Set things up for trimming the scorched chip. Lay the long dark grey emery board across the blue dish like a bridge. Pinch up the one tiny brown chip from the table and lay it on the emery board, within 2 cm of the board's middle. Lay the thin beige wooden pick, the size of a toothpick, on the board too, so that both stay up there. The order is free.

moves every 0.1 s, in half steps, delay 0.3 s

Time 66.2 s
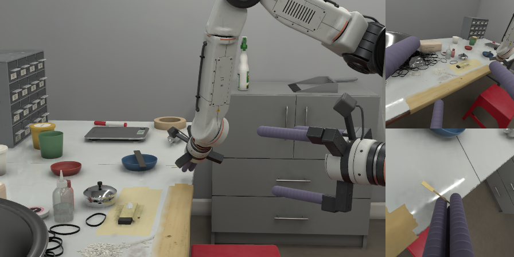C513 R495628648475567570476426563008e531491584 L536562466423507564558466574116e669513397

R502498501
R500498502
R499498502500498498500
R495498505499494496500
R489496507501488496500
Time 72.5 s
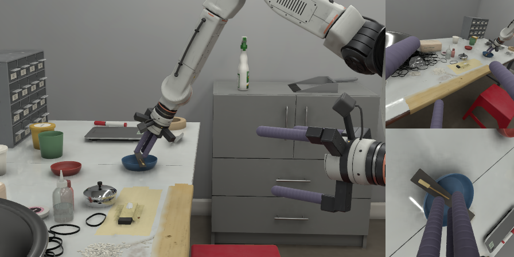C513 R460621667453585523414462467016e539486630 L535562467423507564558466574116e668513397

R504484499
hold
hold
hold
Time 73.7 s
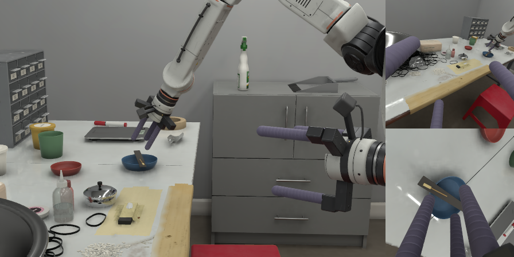C513 R462612659453585522412457480044e543476622 L536562467423507564558466574116e668513397

R513500427480528509500
R513500427480528509500
R514500429480528511500
R514500429482528510500e496494458
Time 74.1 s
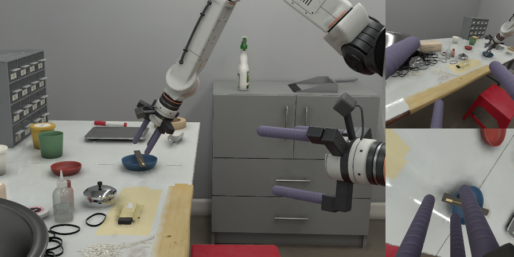C513 R464612644451585520414450504044e543473615 L536562467423507564558466574116e668513397

R512500429481528509500
R509504428480528509500
R506506429480528509500
R504508431480528509500
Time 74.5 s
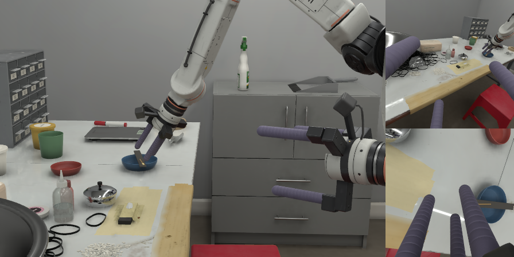C513 R467613627449584519422446530044e543471607 L536561467423507564558466574116e668513397

R504510429480528511500
R500512430482528510500
R498514431481528509500
R498514431480528509500e483520471
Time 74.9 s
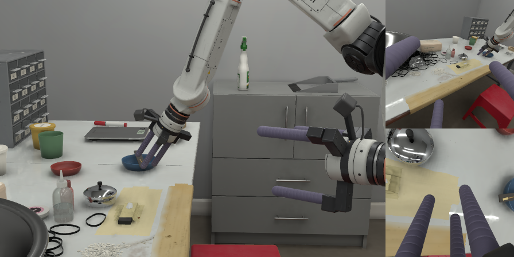C513 R467615611447583517435447555044e542472603 L536562466423507564558466574116e668513397

R498516431480528511500e484522475
R498516431482528510500
R498516431480528509500
R498514433480526509500
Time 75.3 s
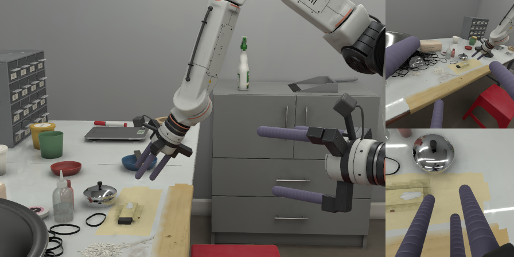C513 R466618595444581518454452575044e539476597 L536562466423507564558466574116e668513397

R498514439481524509500
R497512445485522508500
R499510455487518507500
R499506463489514507500
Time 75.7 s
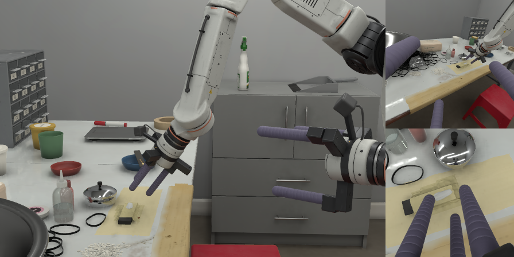C513 R466622580443580518474462589044e535482594 L536562466423507564558466574116e669514397

R500504475493510504500e493514481
R501502485494508501500
hold
R502500500
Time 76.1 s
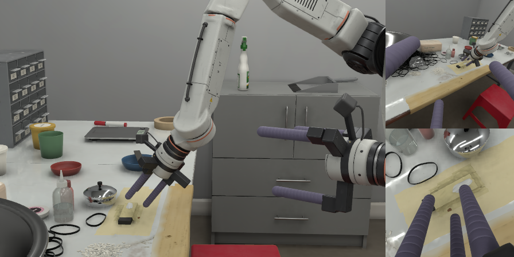C513 R465624571441579519487468594044e534485590 L536562466423507564558466574116e669513397

hold
R500498502
hold
hold
R501498504
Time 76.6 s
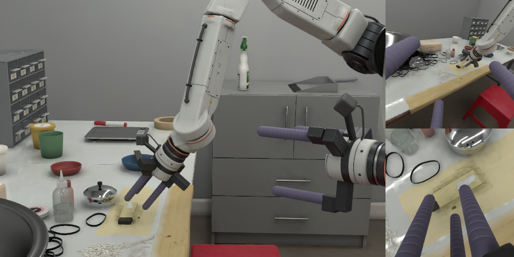C513 R465625570442579519488469594044e533486589 L536562466423507564558466574116e669513397

hold
R501500504
hold
hold
hold
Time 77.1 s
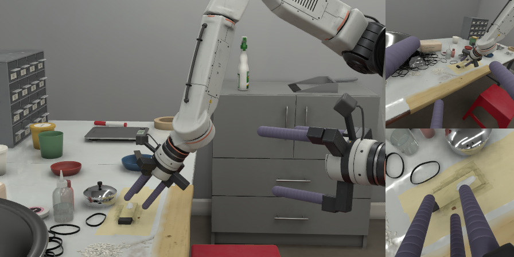C513 R465625571442579519488469594044e533486590 L536562466423507564558466574116e669513397

R494504501
R488512503
R482520504
R482522504
R488516503
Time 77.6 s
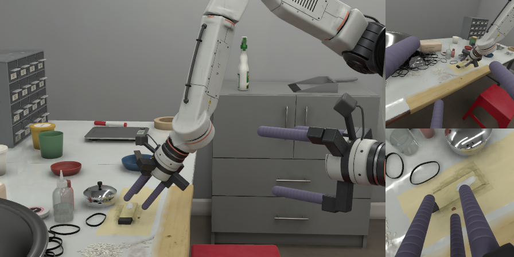C513 R464626571442579519488469594044e532487590 L536562466423507564558466574116e669513397

R496508501
R500504502
R502504501
R502504501
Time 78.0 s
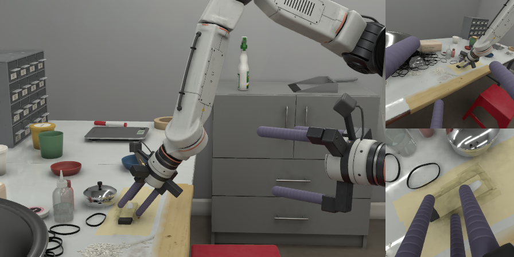C513 R461630571442579519488469594044e531491589 L536562466423507564558466574116e669513397

hold
hold
R506502507500496500500
R510502514500492500500
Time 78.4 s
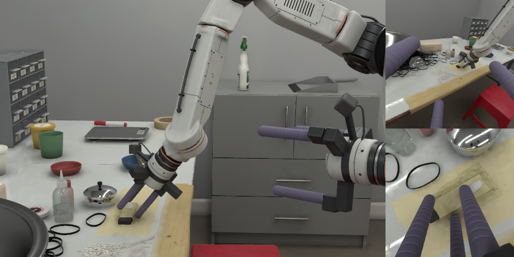C513 R460630571442579519489469594044e530492589 L536561466423507564558466574116e669513397

R516502525500486500500
R521502534500478500500
R524504540500474500500
R525504543500472500500e504498567
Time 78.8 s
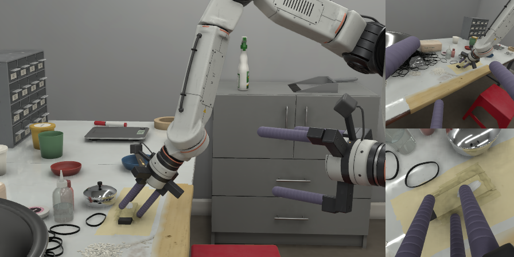C513 R462630573440579515483469594044e530491594 L536562466423507564558466574116e669513397

R524502548500470500500
R524502548502470500500
R522504548502470500500
R518504549500468500500
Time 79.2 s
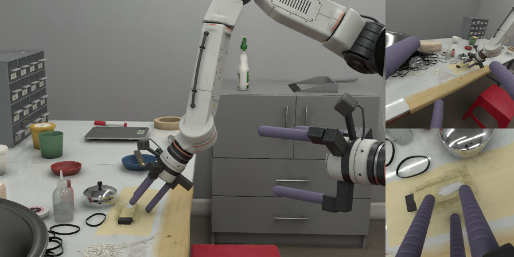C513 R467630582438579501463470588044e532489610 L536562466423507564558466574116e669513397

R518502551500468500500
R518500551500468500500
R518500551500470500500
R518498551500470500500
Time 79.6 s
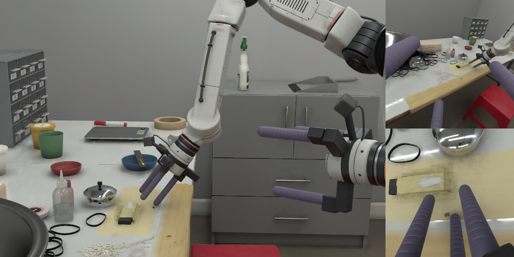C513 R471631592440579487443470577044e537491632 L536562466423507564558466574116e668513397

R518498551502468501500
R519498547500470502500
R518500541500474500500
R517498537500476500500
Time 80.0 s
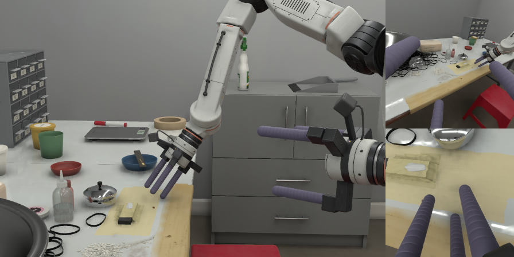C513 R475631603445579473427469561044e549496653 L536561467423507564558466574116e668513397

R514500534500480500500
R510500524500486500500
R507500521502492501500
R504500518502494501500
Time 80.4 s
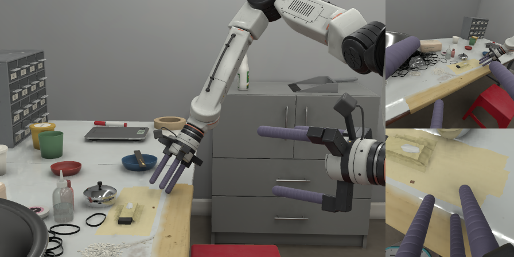C513 R479631610451579462417470546044e561503668 L536562466423507564558466574116e668513397

R506502517502492500500
R509504519504492499500
R509504520504494499500e497494497
R508502523502494500500e494490493
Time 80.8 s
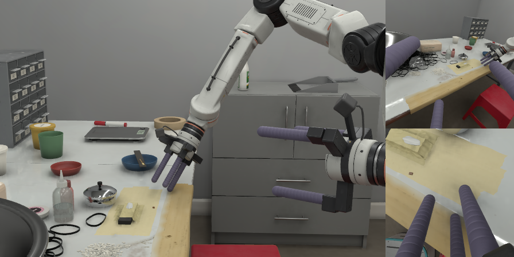C513 R480631613454579459414470540044e565506672 L536562466423507564558466574116e668513397

R508502527502490500500e497490495
R513502536502484501500e499486494
R515502544502482501500e496482491
R518502549504478501500
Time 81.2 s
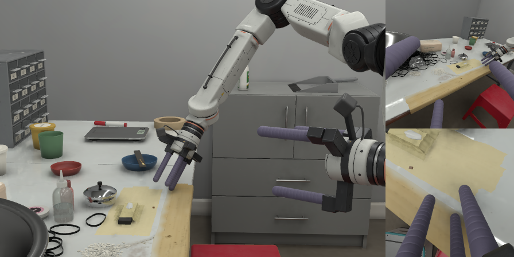C513 R481631615457579456411470535044e566506673 L536562466423507564558466574116e668513397

R525502552504474499500e496486493
R531502552504472499500e493482489
R537502551504470499500e491486490
R539502550504470499500e488484486
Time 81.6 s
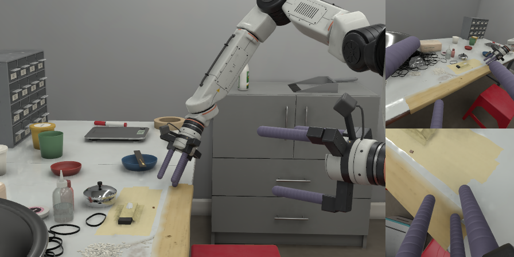C513 R485631624464578449407470518044e567503672 L536561466423507564558466574116e668513397

R543502549504472499500e486486485
R539502544504474499500e484488483
R536502539504476499500e482490484
R530502532503482497500e482492484
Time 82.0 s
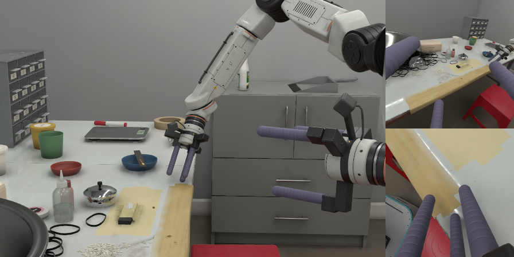C513 R493631634476578442405468497044e566501671 L536562466423507564558466574116e668513397

R522502524503488497500e482494486
R514502515501494498500e487498491
R508500508501498498500
hold
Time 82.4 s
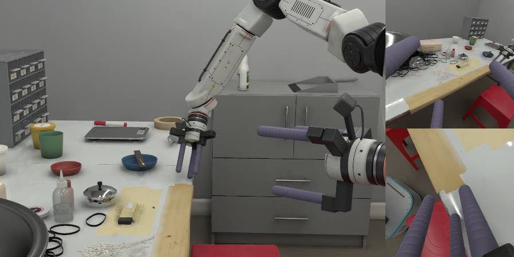C513 R498631639484578440406469484043e564500669 L536562467423507564558466574116e668513397

hold
hold
R503498503
R503494503e488490486
R501482506e484478477
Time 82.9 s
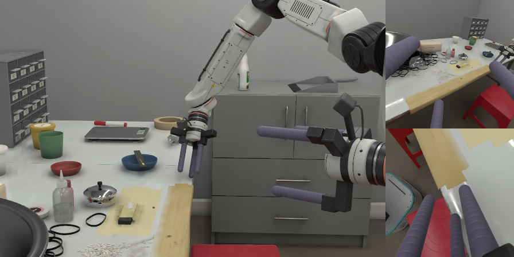C513 R499631640486578439407469481044e563500668 L536562467423507564558466574116e668513397

R500470508e485470473
R503468514e485470473
R506472515e488476476
R504482509e493488487
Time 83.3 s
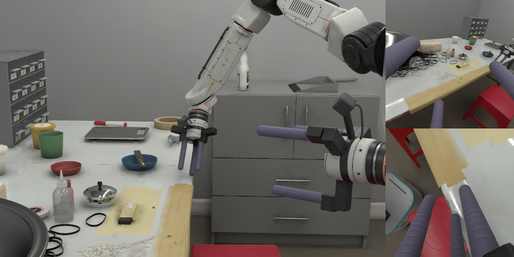C513 R499628642486579440407469482044e561495664 L535561467423507564558466574116e668513397

Re497496495
R502498500
hold
hold
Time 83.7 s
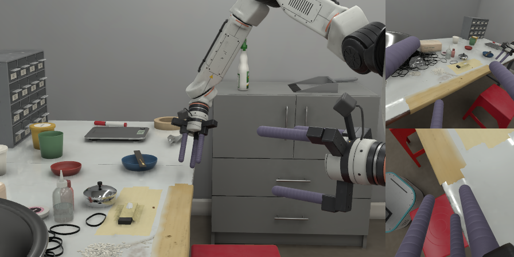C513 R500624644486579440407470482044e559492661 L536561467423507564558466574116e668513397

hold
R503498497
hold
R503496497
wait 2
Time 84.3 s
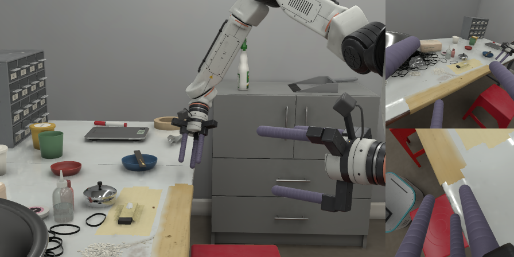C513 R500624644486579440406470482044e559492661 L536561467423507564558466574116e668513397

hold
R498498492
R494498483500502500500e487496487
R491498469500506500500e480490476
R484498459500508502500e482490478
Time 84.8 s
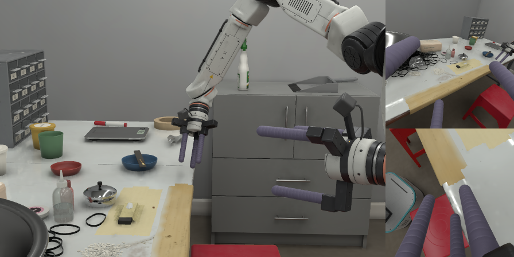C513 R500624644486579440407470482044e559492661 L536561467423507564558466574116e668513397

R479498445500510502500e488494482
R474498434500512500500e488494484
R470498425500512500500
R464498418500514500500
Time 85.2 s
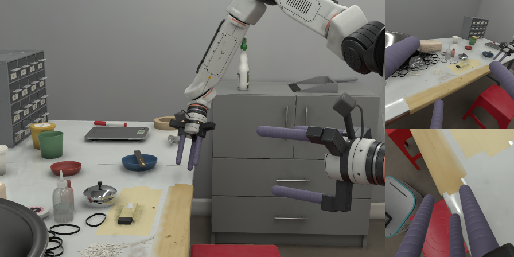C513 R496624636483579441406469486044e555490656 L535562467423507564558466574116e668513397

R466498418500516500500
R467498422500518502500
R472498435500520502500
R476496444500524502500
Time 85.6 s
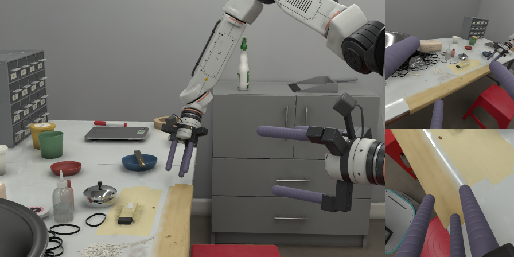C513 R489625619478579443405470496044e552489653 L536562467423507563558466574116e668513397

R479496456500528502500
R484498467499530502500
R489498478499532502500
R493498487500534500500
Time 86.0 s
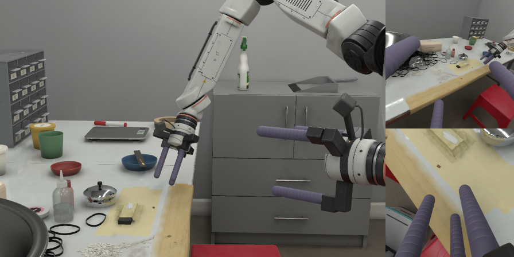C513 R482625604468579448406469512044e552490653 L536562467423507564558466574116e668513397

R496498491500534500500e541564566
R496498491500536502500e540578564
R494496491500536502500e527572545
R494496491500536502500e512556526
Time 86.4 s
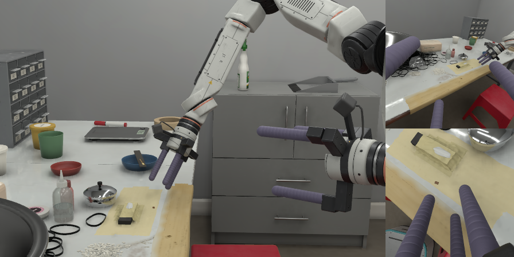C513 R479625600456579457411469535044e559500666 L536561467423507564558466574116e668513397

R494498493500536502500e501544512
R496500493500536500500e490536502
R499498494500530500500e492536502
R499498496500524502500
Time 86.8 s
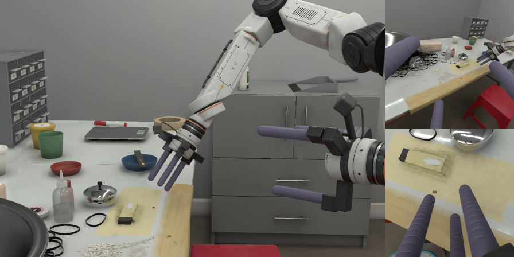C513 R478625598445578471425468558044e563513673 L536561467423507564558466574116e668513397

R500498498500520502500e497542503
R500498500500520500500e486516493
R501496498500522500500e470490476
R501496496500522502500e459468465
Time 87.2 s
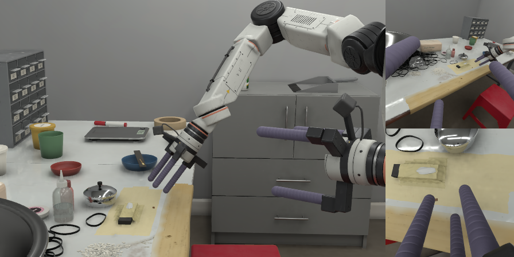C513 R476625596439578484439468573044e562521674 L536562467423507564558466574116e668514397

R499498494500522502500
R499498494500528500500
R499498494500534500500
R498496492500536500500
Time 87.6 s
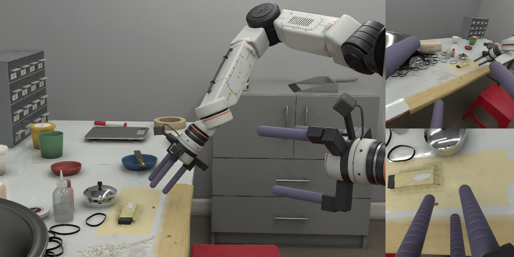C513 R476625596437578494453468582044e555517668 L536562467423507564558466574116e668513397

R500498492500536500500
R500498492500536502500
R501498494500536502500
R501498494500534500500
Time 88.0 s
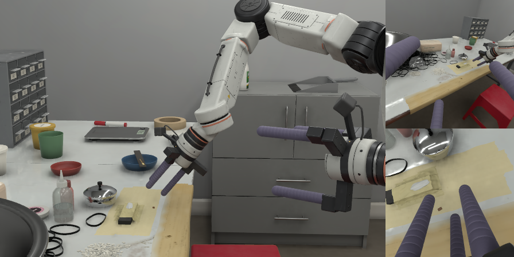C513 R475625594438578510475468592044e544512656 L536562467423507564558466574116e668513397

R501496494500534500500
R500496492500536500500
R500498492500536500500
R502498493502532500500
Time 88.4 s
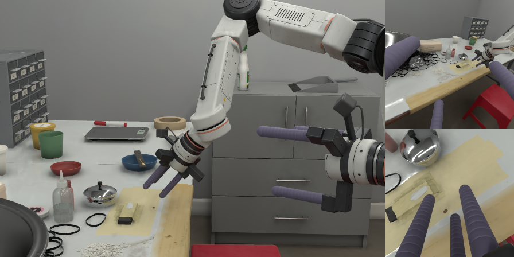C513 R474625592442577527501468595044e536510643 L536562466423507564558466574116e668513397

R503498495500528500500
R501498496500522500500
R501498498500516500500
R502498500500512500500
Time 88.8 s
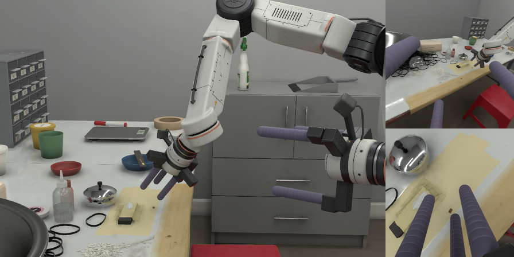C513 R474625590451577541526468591044e531511633 L536562466423507564558466574116e668513397

R501498498500508502500
hold
hold
hold
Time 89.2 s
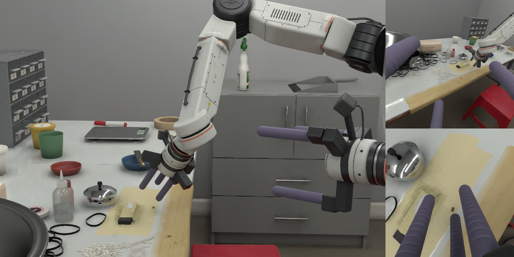C513 R474625589456577547537468587044e529511629 L536562466423507564558466574116e669513397

hold
hold
R501498504
R499498504
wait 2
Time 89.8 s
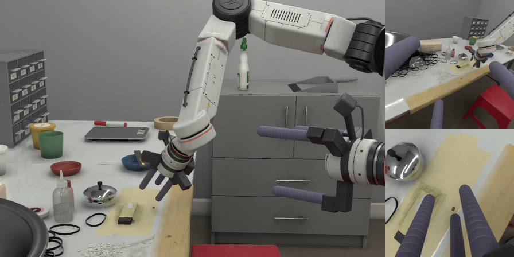C513 R474625589456576547538468587044e529511629 L536562466423507564558466574116e668513397

R497506505
R492512508
R486516510
R486518510
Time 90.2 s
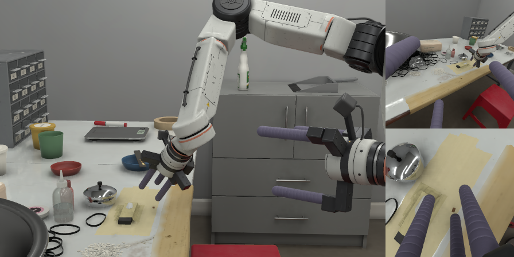C513 R474625590456576547538468587044e529512629 L536562466423507564558466574116e668513397

R493514506
R499506502
R502504501
R502506501
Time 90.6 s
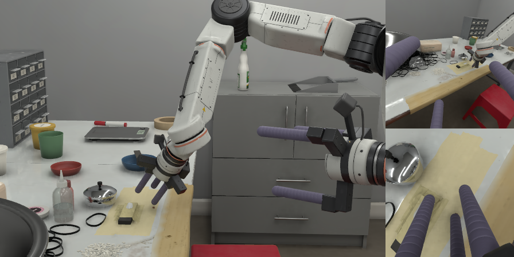C513 R471629592456576547538468587044e528514628 L536562466423507564558466574116e668513397

hold
hold
hold
R502504501500498500500
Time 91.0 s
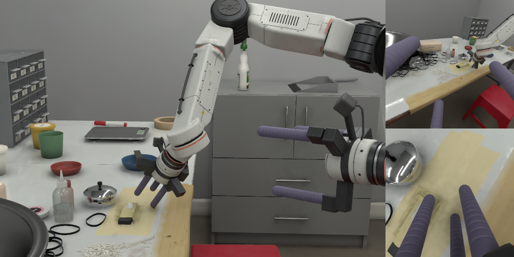C513 R471630592456576547538468587044e528515628 L536561466423507564558466574116e668513397

R505504503500492500500
R507504504500486498500
R510504508500480498500
R513502509500474500500
R515502511502472500500
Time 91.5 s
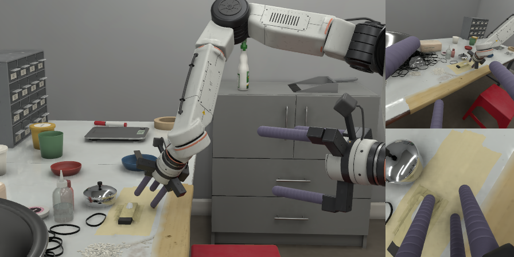C513 R471630591454576545534468588044e529514630 L536562466423507564558466574116e668513397

R515504511502470500500
R514504509500470500500
R516504508500470500500
R517504510501470498500
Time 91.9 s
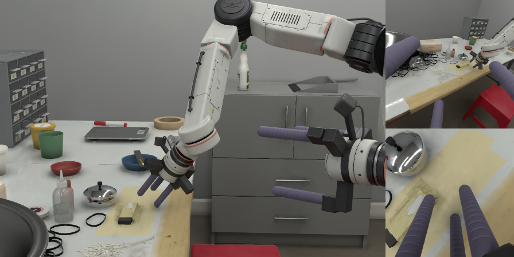C513 R473630592446577535516468593044e533513638 L536561466423507564558466574116e668513397

R517504510501470498500
R516504508502470500500
R516504508502470500500
R518504508500470500500
